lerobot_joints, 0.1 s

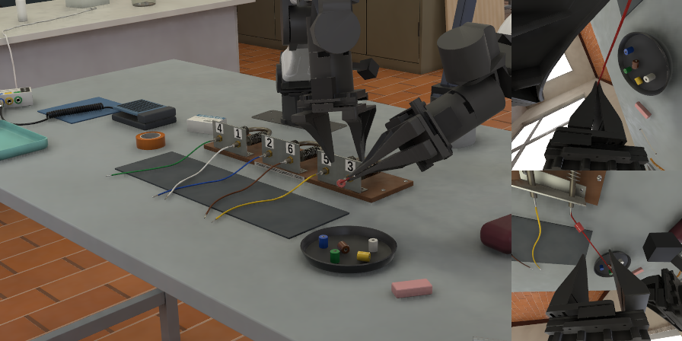R joints 45 61 19 89 88 24, 386 66 911, 11 17 -98, -37 92 12, 40. L joints 11 1 140 -29 79 58, 473 149 925, 86 -36 -37, -12 56 -82, 1. Camera 1302 758 1293, -68 -65 -33, -68 73 -4
{"right_j1.pos": 45.4, "right_j2.pos": 60.6, "right_j3.pos": 19.0, "right_j4.pos": 88.9, "right_j5.pos": 87.8, "right_j6.pos": 24.1, "right_grip.pos": 54, "left_j1.pos": 11.1, "left_j2.pos": 1.5, "left_j3.pos": 139.9, "left_j4.pos": -29.1, "left_j5.pos": 79.2, "left_j6.pos": 57.8, "left_grip.pos": 2}

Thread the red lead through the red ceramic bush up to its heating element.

{"right_j1.pos": 45.4, "right_j2.pos": 60.6, "right_j3.pos": 19.0, "right_j4.pos": 88.9, "right_j5.pos": 88.0, "right_j6.pos": 23.9, "right_grip.pos": 53, "left_j1.pos": 10.7, "left_j2.pos": -3.0, "left_j3.pos": 140.4, "left_j4.pos": -25.0, "left_j5.pos": 79.2, "left_j6.pos": 55.9, "left_grip.pos": 0}
